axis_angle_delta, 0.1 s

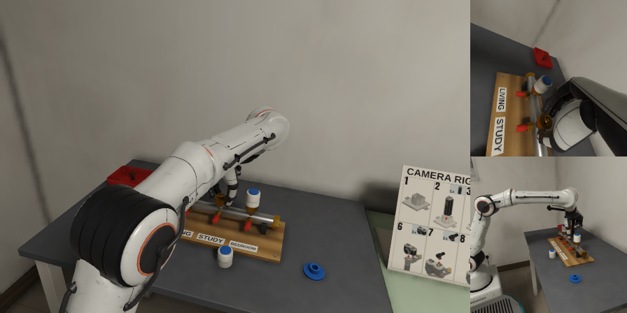R 676 -166 102, 2 -3 -100, 73 68 0, 37, tips 21 37 177, 34 95 178, 9 96 178, -14 58 93, -30 55 85. Base. Camera -55 -201 595, 90 0 -44, 4 -100 8

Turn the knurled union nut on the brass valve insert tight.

position: 0.0 0.0 -0.2; rotation: 0.03 0.06 1.00 18.2; gripper: 3.8; thumb: 0.0 0.0 0.0; index: 0.0 0.0 0.0; middle: 0.0 0.0 0.0; ring: 0.0 0.0 0.1; little: 0.0 0.0 -0.1
base: 0.0 0.0 0.0
